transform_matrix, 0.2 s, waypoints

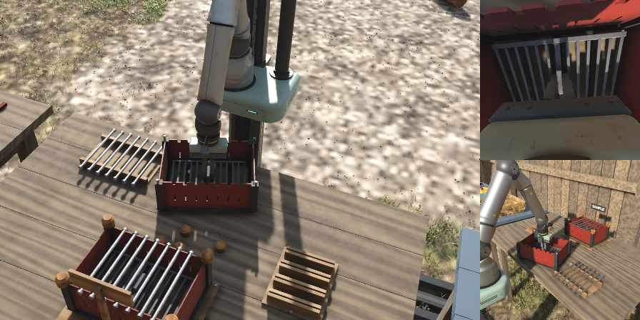R 480 101 70, 11 5 -99, 38 -92 0, 10. Base. Camera 1508 586 1189, -69 -26 -68, -38 93 3
matrix: 0.916 0.385 0.109 0.480 0.382 -0.923 0.047 0.101 0.119 -0.001 -0.993 0.070; gripper: 0.010
base: 0.000 0.000 0.000

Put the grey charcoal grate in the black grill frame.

matrix: 0.917 0.384 0.109 0.480 0.381 -0.923 0.048 0.101 0.119 -0.002 -0.993 0.069; gripper: 0.024
